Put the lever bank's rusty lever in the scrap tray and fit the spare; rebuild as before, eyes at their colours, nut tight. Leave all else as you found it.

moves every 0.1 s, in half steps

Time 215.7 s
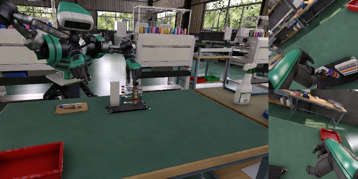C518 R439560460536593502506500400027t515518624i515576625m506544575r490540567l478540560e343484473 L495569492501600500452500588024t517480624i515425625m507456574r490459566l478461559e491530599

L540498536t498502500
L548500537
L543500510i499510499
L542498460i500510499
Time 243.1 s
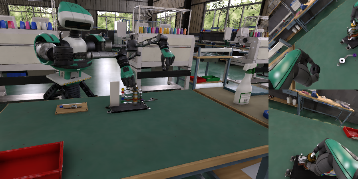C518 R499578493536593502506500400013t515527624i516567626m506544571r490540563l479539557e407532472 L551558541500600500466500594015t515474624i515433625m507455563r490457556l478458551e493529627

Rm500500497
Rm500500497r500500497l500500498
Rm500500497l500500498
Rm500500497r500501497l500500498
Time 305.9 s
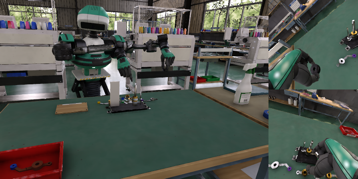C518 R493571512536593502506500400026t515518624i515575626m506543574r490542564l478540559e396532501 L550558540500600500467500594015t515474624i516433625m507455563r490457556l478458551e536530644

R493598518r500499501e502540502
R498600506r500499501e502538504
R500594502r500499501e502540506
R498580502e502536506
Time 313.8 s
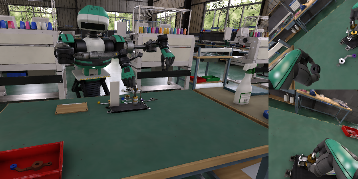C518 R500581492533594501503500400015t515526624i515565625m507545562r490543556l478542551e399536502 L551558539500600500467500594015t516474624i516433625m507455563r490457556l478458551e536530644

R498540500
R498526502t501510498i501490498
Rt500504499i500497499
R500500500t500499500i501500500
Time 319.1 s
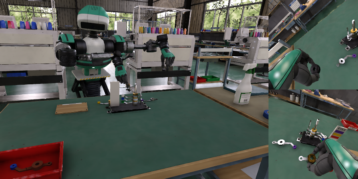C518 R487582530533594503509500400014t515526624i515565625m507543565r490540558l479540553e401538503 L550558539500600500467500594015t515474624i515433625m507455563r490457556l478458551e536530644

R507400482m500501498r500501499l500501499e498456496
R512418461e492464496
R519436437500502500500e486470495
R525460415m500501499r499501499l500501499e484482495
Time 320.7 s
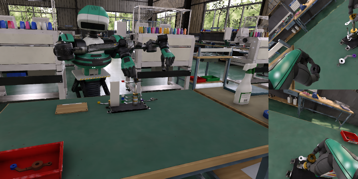C518 R500565492533594503507500400014t515526624i515565625m507545563r490543556l478542551e398531501 L551558539500600500467500594015t515474624i515433625m507455563r490457556l478458551e536530644

R500506502498508500500
R500508502500508500500
R500508502
R498510500500502500500
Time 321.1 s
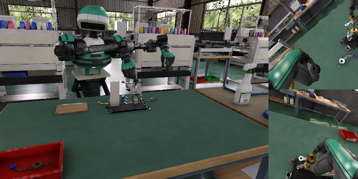C518 R500566492533594501502500400014t515526624i515565625m507545563r490543556l478542551e399531502 L551558539500600500467500594015t515474624i515433625m507455563r490457556l478458551e536530644

R498510500
R498508500
R500508502
R500510502
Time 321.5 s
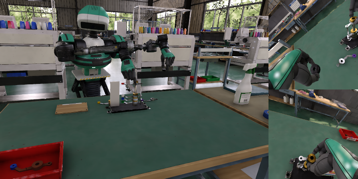C518 R500569492533594500502500400014t515526624i515565625m507545563r490543556l478542551e399532502 L551558539500600500467500594015t515474624i515433625m507455563r490457556l478458551e536530644

R500510500
R500510500e498498500
R498510500
R498508500
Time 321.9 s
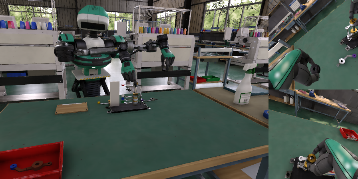C518 R500571492533594500502500400014t515526624i515565625m507545563r490543556l478542551e399533502 L551558539500600500467500594015t515474624i515433625m507455563r490457556l478458551e536530644

R500510502
R500506500
R500502500
hold
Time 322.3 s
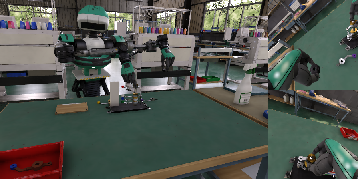C518 R500573492533594501502500400014t515526624i515565625m507545563r490543556l478542551e399533502 L551558539500600500467500594015t515474624i515433625m507455563r490457556l478458551e536530644

hold
R498524502
R498546502
R500546500
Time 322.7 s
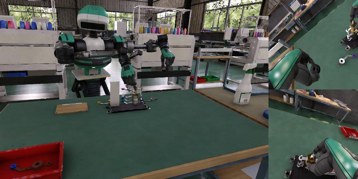C518 R500578492533594501502500400014t516526624i515566625m507545563r490543556l478542551e399536502 L551558539500600500467500594015t515474624i515433625m507455563r490457556l478458551e536530644

R500532500t501511497i502489497
Rt500504499i500496499
Rt500499500i500501500
Rt500499500i500501500
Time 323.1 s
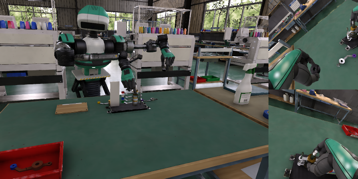C518 R500582492533594501502500400016t515525624i515567625m507545563r490543556l478542551e399538502 L551558539500600500467500594015t515474624i515433625m507455563r490457556l478458551e536530644

R498490500t500498500i500502500
R498462500t500498500i500502500e500478498
R500432500t500495500i500506500m500499502r500499501l500499501e502464498
R500414502t500495500i500507500m500499505r500499502e504460500
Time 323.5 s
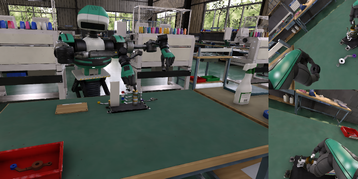C518 R500574492533594500502500400021t515522624i515570625m507545563r490543556l478542551e399534502 L551558539500600500467500594015t515474624i515433625m507455563r490457556l478458551e536530644

R496414508m500500506r500498506l501498505e500462500
R481438525m500500506r500499504l501499503
R462468544m499500506r500499506l501498504
R441490551500498500500m499499505r500499505l500499504
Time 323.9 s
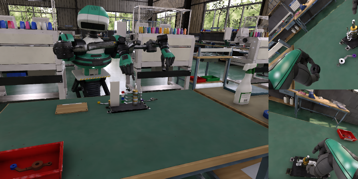C518 R496561497533594500502500400026t515519624i515575625m506544571r490541562l479539555e396529501 L551558539500600500467500594015t515474624i515433625m507455563r490457556l478458551e536530644

R421502546500496498500
R406508529502494498500e415506479
R401514515502492498500r500500501l501500501e399508482
R404528505502490498500e392518490
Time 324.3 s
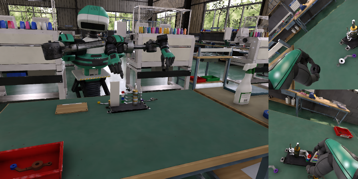C518 R477562504535594502506499400026t515518624i515576625m506543574r490540566l479539559e379530497 L551558539500600500467500594015t515474624i515433625m507455563r490457556l478458551e536530644

R412544503500490498500e394524498
R432568502500492500500e416530503
R456586502e448536507
R478596501e472540506
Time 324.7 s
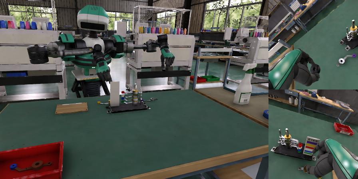C518 R462576504536593504512499401026t515518624i515576625m506543574r490540566l479539559e362537497 L550558540500600500467500594015t515474624i515433625m507455563r490457556l478458551e536530644

R492598500e490540505
R498594500e498538504
R498580500e502536506
R498546502e500520504
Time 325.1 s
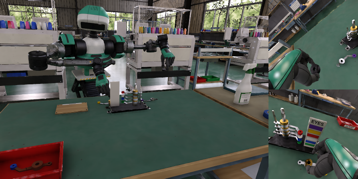C518 R462596504536593504512500401026t515518624i515576625m506543574r490540566l479539559e360545498 L551558539500600500467500594015t515474624i515433625m507455563r490457556l478458551e536530644

hold
hold
R500498500
hold
hold
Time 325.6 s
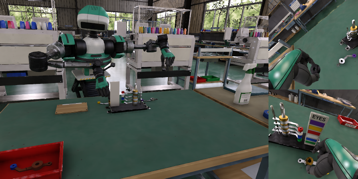C518 R461598504536593504512500401026t515518624i515576625m506543574r490540566l479539559e361546498 L551558539500600500467500594015t515474624i515433625m507455563r490457556l478458551e536530644

R502516502500502500500
R502534504
R502534502
R500524502
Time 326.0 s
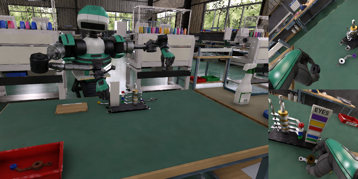C518 R462603504536593504511500401026t515518624i515576625m506543574r490540566l479539559e362548499 L551558539500600500467500594015t515474624i515433625m507455563r490457556l478458551e536530644

R500512500
hold
hold
Rt500503500i500497500
Rt500505500i500495500
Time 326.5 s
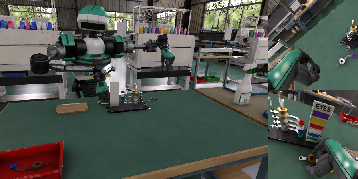C518 R462605504536593504511500401025t515519624i515575625m506543574r490540566l479539559e362549499 L550558539500600500467500594015t515474624i515433625m507455563r490457556l478458551e536530644

Ri500495500
Rt500504500i500495500
Rt500504500i500495500
Rt500504500i500495500 Lt499486496
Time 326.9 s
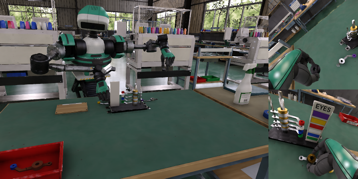C518 R462605504536593504511500401017t515524624i515569626m506543574r490540566l479539559e362549499 L550558539500600500467500594015t515474624i515433625m507455563r490457556l478458551e536530644

Rt500504500i500494500
Rt500501500i500498500
Rt500506498i501493498m500500499r500500499
Rt501512497i502488496m500500497r500500497l500500498
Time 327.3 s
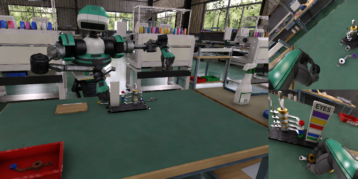C518 R462604504536593504511500401015t515525624i515567626m506543574r490540566l479539559e362549499 L550558539500600500467500594015t513474624i515433625m507455563r490457556l478458551e536530644

R500496502t501515496i502486496l501500497
R500482502500500504500m500500497r500500497 Lt502486497
R502464500500500506500m500500497r500500497l501501497
R502442500m500500497r500500497e508470492
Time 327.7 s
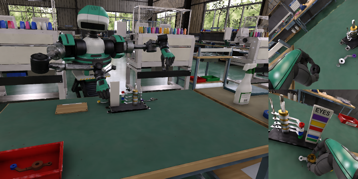C518 R462601504534594504511500401013t515526624i516566625m506543570r490540562l480539556e363548498 L550558539500600500467500594015t514474624i515433625m507455563r490457556l478458551e536530644

R500422500500500502500m500500497r500500497l500500498e504460492
R500402500i501486496m501500497r500500497l500500498e502458494
R502394500500502500500e506458494
R510394501m500500497r500501498l500501498e516456495
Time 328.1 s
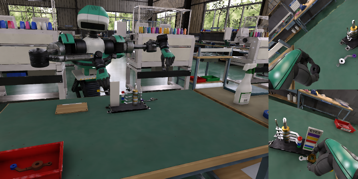C518 R462582504533594503510500400013t515526624i515566625m507543566r491540559l479539553e363539497 L550558539500600500467500594015t514474624i515433625m507455563r490457556l478458551e536530644

R522400499e532458496
R546416499500502500500e554464495
R568438498m500501499r499501499l500501499e574472498
R590460495500502500500e592480505 Lt503486496
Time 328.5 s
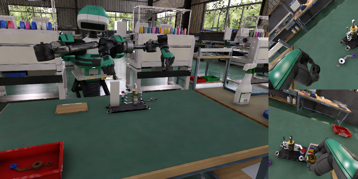C518 R471564504533594503509500400013t515526624i515566625m506544564r490541557l479540551e374531496 L550558539500600500467500594015t514474624i515433625m507455563r490457556l478458551e536531644

R601476491500502500500e599484513
R599488479500502500500m500501499r500501499l500501500e589490517
R590492465e573494518
R569500452e551498515
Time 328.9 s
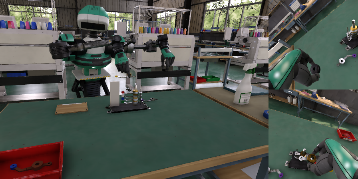C518 R492560500532595503507501400014t515526624i515566625m506545562r490542556l478542551e393529500 L551558540500600500467500594015t516474624i515433625m507455563r490457556l478458551e536530644

R547506448e530502510
R526520461e514508505
R513528479
R504520492
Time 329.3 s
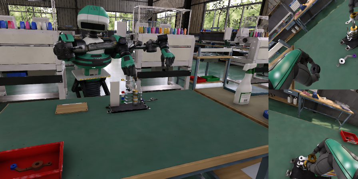C518 R500564493532595503507501400014t515526624i515566625m506545562r490542556l478542551e398530501 L550558539500600500467500594015t516474624i515433625m507455563r490457556l478458551e536530644

R500508498
hold
hold
R498500500500502500500
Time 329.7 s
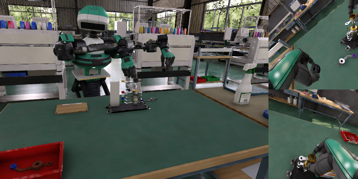C518 R500565492533595503507500400014t515526624i515566625m506545562r490542556l478542551e398530501 L551558539500600500467500594015t516474624i515433625m507455563r490457556l478458551e536530644

R498504500500506500500
R500508500500510500500
R500510500 Lt500486497
R500508500
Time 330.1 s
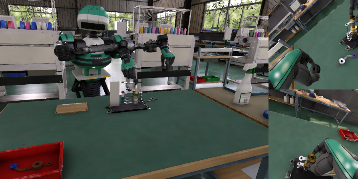C518 R500567492533595501502500400014t515526624i515566625m506545562r490542556l478542551e399531502 L551558539500600500467500594015t515474624i515433625m507455563r490457556l478458551e536530644

R500508500
R500508502
R500510502
R500510500
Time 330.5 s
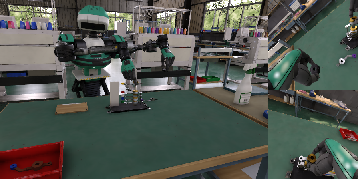C518 R500569492533595501503500400014t515526624i515566625m506545562r490542556l478542551e399532502 L551558539500600500467500594015t515474624i515433625m507455563r490457556l478458551e536530644

R498510500
R498508500
R500508500
R500510500
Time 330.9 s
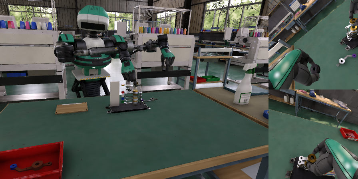C518 R500571492533594501503500400014t515526624i515566625m506545562r490542556l478542551e399533502 L550558540500600500467500594015t515474624i515433625m507455563r490457556l478458551e536530644

R498512500
R498510500
hold
hold
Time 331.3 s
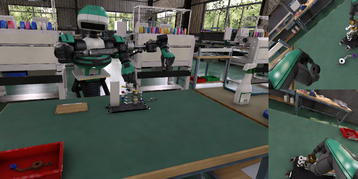C518 R500573492533594501503500400014t515526624i515566625m506545562r490542556l478542551e399534502 L551558539500600500467500594015t515474624i515433625m507455563r490457556l478458551e536530644

hold
R500510500
R500520500
R498520500
